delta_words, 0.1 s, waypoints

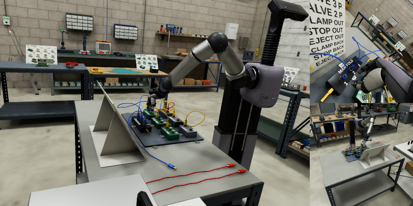R 2 375 1109, -16 98 -7, -44 0 90, 12, tips 13 22 104, 13 56 105, 6 36 61, -8 33 56. Base. Camera 503, 2 29 96, 100 -8 0

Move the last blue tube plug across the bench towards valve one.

R right 32 up 39 near 93 tipnear 1 ccw 32 tipleft 1 close 1t500501500i500500500m500500502r500500500 B500500500
